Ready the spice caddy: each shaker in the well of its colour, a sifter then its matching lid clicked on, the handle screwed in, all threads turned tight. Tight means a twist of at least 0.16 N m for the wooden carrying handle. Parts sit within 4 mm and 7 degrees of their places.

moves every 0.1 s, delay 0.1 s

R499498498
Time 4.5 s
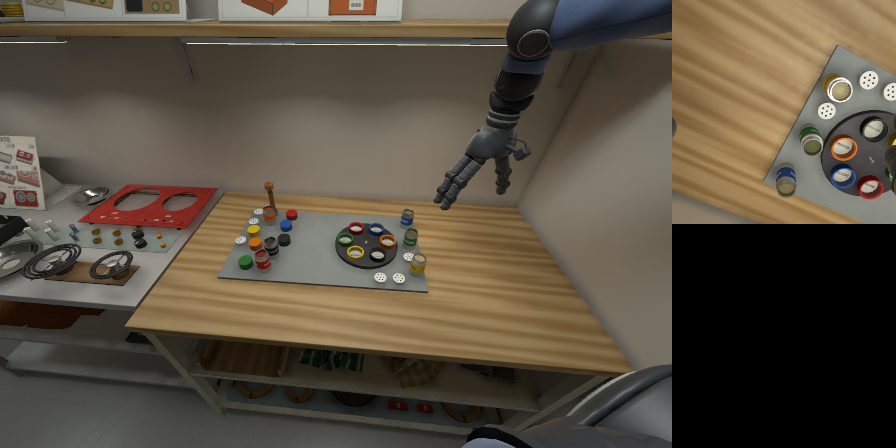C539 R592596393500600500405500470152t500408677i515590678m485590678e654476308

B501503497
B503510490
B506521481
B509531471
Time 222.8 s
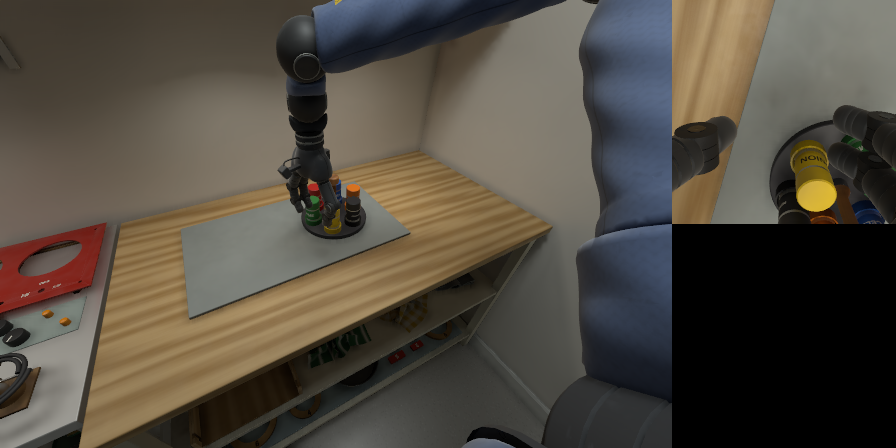C539 R490603384501600500432500574069t500454676i515545678m485545678e592486365

hold
hold
hold
hold
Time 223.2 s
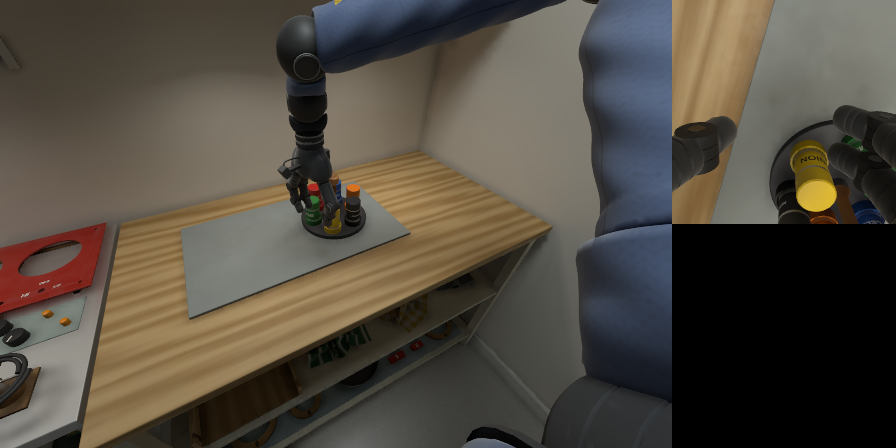C539 R490603384501600500432500574069t500454676i515545678m485545678e592486365

done
